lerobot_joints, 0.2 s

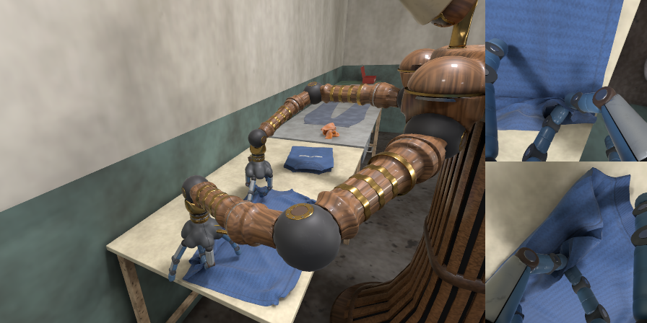R joints 25 90 -109 96 88 -70 -108, 671 -35 838, 0 0 -100, -100 1 0, 0, tips 0 -11 175, 128 0 171, 0 9 174, -129 0 171. L joints 67 81 -101 98 80 -80 -5, 663 445 837, 0 0 -100, -79 62 0, 0, tips 0 10 175, 116 0 177, -1 -9 173, -115 0 177. Torso joints 294. Base. Camera 219 1002 1492, 42 -82 -39, -90 -43 -6
{"right_j1.pos": 24.9, "right_j2.pos": 90.4, "right_j3.pos": -109.3, "right_j4.pos": 96.0, "right_j5.pos": 88.2, "right_j6.pos": -70.5, "right_j7.pos": -108.1, "right_grip.pos": 0, "right_thumb_x.pos": 0.0, "right_thumb_y.pos": -11.1, "right_thumb_z.pos": 174.8, "right_index_x.pos": 128.5, "right_index_y.pos": -0.1, "right_index_z.pos": 171.4, "right_middle_x.pos": -0.2, "right_middle_y.pos": 8.9, "right_middle_z.pos": 174.2, "right_ring_x.pos": -129.5, "right_ring_y.pos": -0.1, "right_ring_z.pos": 170.8, "left_j1.pos": 66.6, "left_j2.pos": 81.4, "left_j3.pos": -100.6, "left_j4.pos": 97.8, "left_j5.pos": 79.6, "left_j6.pos": -80.3, "left_j7.pos": -5.3, "left_grip.pos": 0, "left_thumb_x.pos": 0.0, "left_thumb_y.pos": 10.4, "left_thumb_z.pos": 174.9, "left_index_x.pos": 116.0, "left_index_y.pos": 0.0, "left_index_z.pos": 176.5, "left_middle_x.pos": -1.4, "left_middle_y.pos": -8.9, "left_middle_z.pos": 173.4, "left_ring_x.pos": -115.1, "left_ring_y.pos": 0.1, "left_ring_z.pos": 176.9, "t1.pos": 293.5, "forward.pos": 0.0, "left.pos": 0.0, "turn_left.pos": 0.0}

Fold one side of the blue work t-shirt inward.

{"right_j1.pos": 24.7, "right_j2.pos": 90.2, "right_j3.pos": -109.2, "right_j4.pos": 95.5, "right_j5.pos": 88.2, "right_j6.pos": -70.5, "right_j7.pos": -108.4, "right_grip.pos": 0, "right_thumb_x.pos": 0.0, "right_thumb_y.pos": 5.2, "right_thumb_z.pos": 163.7, "right_index_x.pos": 128.7, "right_index_y.pos": -0.1, "right_index_z.pos": 171.6, "right_middle_x.pos": -0.2, "right_middle_y.pos": -16.9, "right_middle_z.pos": 155.0, "right_ring_x.pos": -129.0, "right_ring_y.pos": -0.1, "right_ring_z.pos": 171.1, "left_j1.pos": 67.6, "left_j2.pos": 81.3, "left_j3.pos": -100.8, "left_j4.pos": 99.2, "left_j5.pos": 79.4, "left_j6.pos": -80.5, "left_j7.pos": -4.9, "left_grip.pos": 0, "left_thumb_x.pos": 0.0, "left_thumb_y.pos": -7.3, "left_thumb_z.pos": 162.7, "left_index_x.pos": 115.9, "left_index_y.pos": 0.0, "left_index_z.pos": 176.2, "left_middle_x.pos": -0.1, "left_middle_y.pos": 14.9, "left_middle_z.pos": 155.1, "left_ring_x.pos": -116.0, "left_ring_y.pos": 0.0, "left_ring_z.pos": 176.9, "t1.pos": 293.7, "forward.pos": 0.0, "left.pos": 0.0, "turn_left.pos": 0.0}
